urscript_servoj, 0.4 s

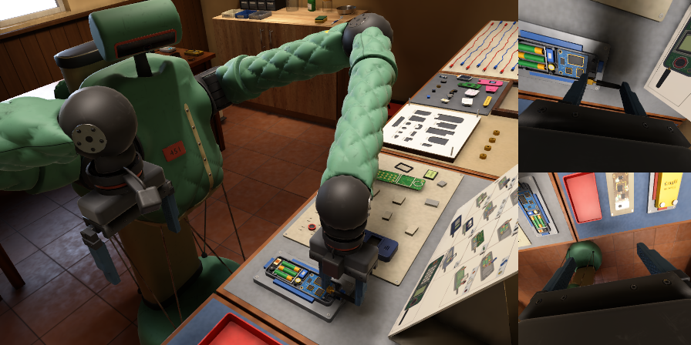R joints -1 117 22 123 -57 91 -142, 529 -438 260, 0 0 -100, 0 -100 0, 110. L joints 112 6 -110 88 -67 74 -17, 740 -203 50, 0 0 -100, 100 -5 0, 59. Torso joints 494. Camera 954 -671 659, -53 65 -54, 81 57 -11
servoj([-0.0163, 2.0416, 0.3760, 2.1420, -0.9939, 1.5855, -2.4717]) # right
rq_move(0) # right
servoj([1.9600, 0.1031, -1.9128, 1.5427, -1.1681, 1.2972, -0.2991]) # left
rq_move(119) # left
set_torso([0.494])

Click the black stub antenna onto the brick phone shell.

servoj([-0.0160, 2.0404, 0.3753, 2.1414, -0.9944, 1.5858, -2.4726]) # right
servoj([1.9542, 0.1012, -1.9164, 1.5443, -1.1729, 1.2927, -0.2961]) # left
rq_move(139) # left
